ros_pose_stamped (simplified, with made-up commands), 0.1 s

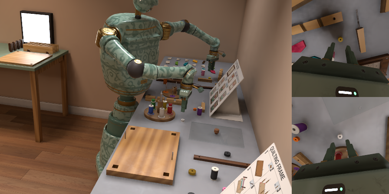R 505 -38 81, 0 -1 -100, 40 -91 1, 34. L 168 750 82, -1 0 -100, 1 -100 0, 35. Base. Camera 1417 -1340 778, -63 68 -38, 72 70 6
right_pose: {position: {x: 0.5048, y: -0.0376, z: 0.0812}, orientation: {x: 0.978, y: 0.206, z: -0.001, w: 0.006}}
right_gripper: {position: 0.0338}
left_pose: {position: {x: 0.1682, y: 0.7495, z: 0.0817}, orientation: {x: 1.000, y: 0.004, z: -0.006, w: 0.001}}
left_gripper: {position: 0.0348}
base: {forward: 0.0000, left: 0.0000, turn_left: 0.000}

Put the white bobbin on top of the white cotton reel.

right_pose: {position: {x: 0.5051, y: -0.0374, z: 0.0698}, orientation: {x: 0.978, y: 0.206, z: -0.001, w: 0.005}}
right_gripper: {position: 0.0332}
left_pose: {position: {x: 0.1684, y: 0.7493, z: 0.0817}, orientation: {x: 1.000, y: 0.004, z: -0.006, w: 0.001}}
base: {forward: 0.0000, left: 0.0002, turn_left: 0.000}
